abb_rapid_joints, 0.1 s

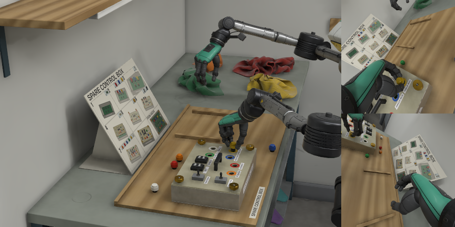R joints 109 39 -78 62 107 -76 -35, 662 -198 185, 0 -1 -100, 54 84 -1, 37, tips 15 21 124, 23 72 125, 6 73 125, -10 40 66, -21 39 60. L joints 131 67 -115 128 77 -52 36, 488 150 100, 4 -1 -100, -86 50 -4, 17, tips 16 -32 124, 23 -64 125, 6 -64 125, -10 -43 56, -22 -42 51. Torso joints 170. Base. Camera 162 1782 898, 29 -88 -38, -95 -31 -2
T_ROB_R: MoveAbsJ [108.6,39.5,-77.5,61.6,106.9,-75.9,-34.7], vmax, fine, tool0;
T_ROB_R: g_MoveTo 36.7;
T_ROB_R: Set_thumb [14.9,21.0,124.0];
T_ROB_R: Set_index [23.5,72.5,125.5];
T_ROB_R: Set_middle [6.3,72.8,125.1];
T_ROB_R: Set_ring [-9.8,40.1,65.9];
T_ROB_R: Set_little [-21.4,38.9,59.6];
T_ROB_L: MoveAbsJ [131.2,67.2,-114.6,128.0,77.1,-51.6,36.3], vmax, fine, tool0;
T_ROB_L: g_MoveTo 17.1;
T_ROB_L: Set_thumb [15.7,-32.1,124.5];
T_ROB_L: Set_index [23.5,-64.4,125.0];
T_ROB_L: Set_middle [6.1,-64.0,124.9];
T_ROB_L: Set_ring [-9.9,-43.2,55.6];
T_ROB_L: Set_little [-21.9,-41.9,50.9];
Set_torso [169.6];
Set_base [0.0,0.0,0.0];

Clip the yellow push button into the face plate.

T_ROB_R: MoveAbsJ [108.6,39.5,-77.5,61.7,106.9,-75.9,-34.6], vmax, fine, tool0;
T_ROB_R: g_MoveTo 36.8;
T_ROB_R: Set_thumb [15.0,20.9,124.0];
T_ROB_R: Set_index [23.4,72.5,125.5];
T_ROB_R: Set_middle [6.3,73.3,125.0];
T_ROB_R: Set_ring [-10.0,40.2,65.7];
T_ROB_R: Set_little [-20.9,39.0,59.1];
T_ROB_L: MoveAbsJ [130.7,67.2,-114.8,128.0,76.4,-51.2,36.5], vmax, fine, tool0;
T_ROB_L: g_MoveTo 2.3;
T_ROB_L: Set_thumb [16.9,-42.2,121.9];
T_ROB_L: Set_index [22.8,-59.2,124.2];
T_ROB_L: Set_middle [6.0,-59.4,123.1];
T_ROB_L: Set_ring [-10.1,-43.5,55.3];
T_ROB_L: Set_little [-21.5,-41.9,51.1];
Set_base [0.1,0.0,0.0];
